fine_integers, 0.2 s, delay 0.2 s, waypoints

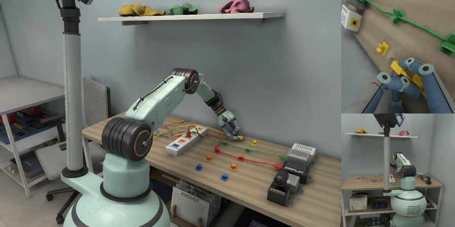R 627 -107 21, -2 -69 -72, 2 72 -69, 21, tips 0 29 103, 13 2 146, -13 2 146. Base. Camera -486 -518 622, 73 57 -37, 60 -80 -3
62664,-10675,2139,-431,-29103,11637,2080,0,2857,10280,1325,160,14596,-1314,194,14552,0,0,0

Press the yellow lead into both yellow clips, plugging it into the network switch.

62606,-9833,1147,-425,-29114,11651,578,0,2864,10273,-371,85,13794,293,11,13747,3,26,-1
